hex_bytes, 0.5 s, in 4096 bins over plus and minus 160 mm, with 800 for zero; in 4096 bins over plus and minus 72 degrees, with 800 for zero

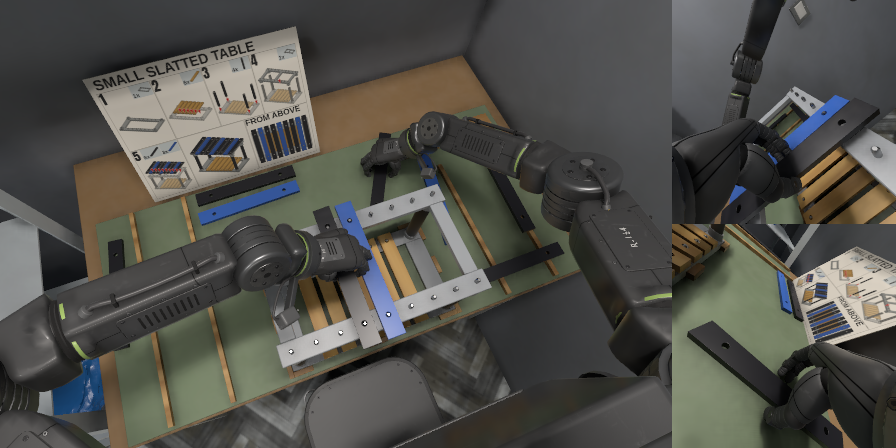R 122 816 475, 0 100 0, -99 0 15, 40, tips 12 13 105, 20 66 105, 5 66 105, -8 34 56, -18 32 50. L 27 600 165, 12 99 1, -94 11 -33, 25, tips 12 -19 104, 20 -56 106, 5 -56 105, -8 -36 47, -19 -35 43. Base. Camera 847, 2 92 38, 100 -2 0

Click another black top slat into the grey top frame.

8008008007FF8007F99DA80083D8047FF7BC7FA7FF7B47FE8008008008008008007FD809801800800800DFD7ED8D084480E78C8278097B2818800800800800800800800800800
